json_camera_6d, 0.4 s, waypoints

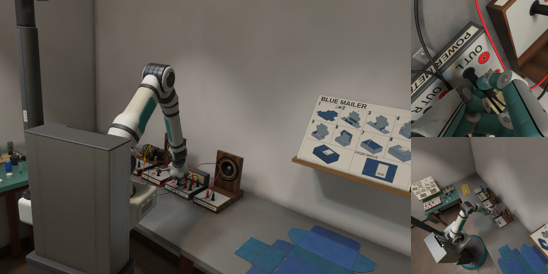R -141 218 1630, -5 59 80, 63 -60 49, 22, tips 0 24 110, 8 -4 143, -16 -19 81, -6 6 142, -15 -5 147. Base. Camera 787, 9 -95 -30
{"arm": {"position": [-0.141, 0.218, 1.630], "rotation": [-0.772, -0.535, 0.343, 0.633, -0.601, 0.488], "gripper": 0.022, "thumb": [0.000, 0.024, 0.110], "index": [0.008, -0.004, 0.143], "middle": [-0.016, -0.019, 0.081], "ring": [-0.006, 0.006, 0.142], "little": [-0.015, -0.005, 0.147]}, "base": [0.000, 0.000, 0.000]}

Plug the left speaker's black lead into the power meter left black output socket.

{"arm": {"position": [-0.141, 0.217, 1.631], "rotation": [-0.772, -0.535, 0.343, 0.633, -0.601, 0.488], "gripper": 0.026, "thumb": [0.000, 0.028, 0.100], "index": [0.014, -0.006, 0.143], "middle": [-0.012, -0.017, 0.093], "ring": [-0.010, 0.011, 0.142], "little": [-0.015, -0.005, 0.147]}, "base": [0.000, 0.000, 0.000]}
